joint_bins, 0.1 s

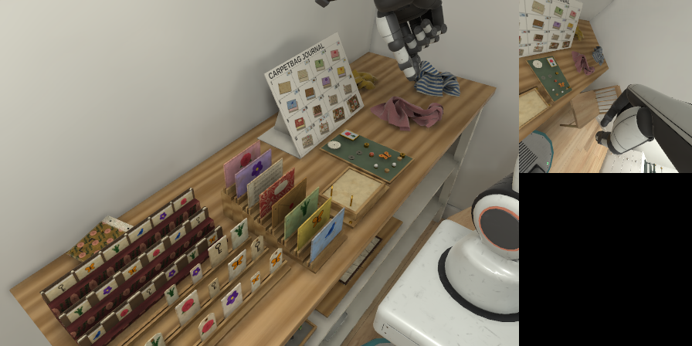R joints 14 -6 108 -74 109 26, 370 -221 1233, -48 2 -88, 14 -98 -10, 2, tips 21 49 177, 22 83 178, 9 62 105, -14 57 94, -30 55 85. Torso joints 583. Base. Camera 62 594 1634, 53 -55 -65, -74 -67 -3

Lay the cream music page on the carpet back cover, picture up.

135 131 125 151 116 115 4 128 128 128 128 128 128 128 128 128 128 128 128 128 128 128 128 128 128 128
